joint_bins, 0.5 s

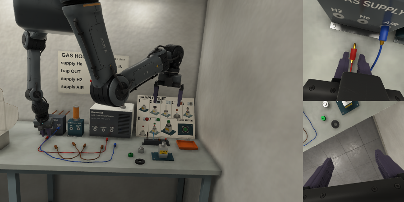R joints 16 -5 -30 98 19 -113 139, 461 -27 1169, 1 9 -100, 81 -59 -4, 94. L joints -36 55 -51 73 20 -28 133, -21 563 838, 14 39 -91, 94 -33 0, 23. Torso joints 727. Base. Camera -17 -841 1373, 43 88 -21, 90 -43 8

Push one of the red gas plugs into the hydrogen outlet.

128 128 128 128 128 128 128 255 137 116 128 107 124 137 125 63 128 128 128 128
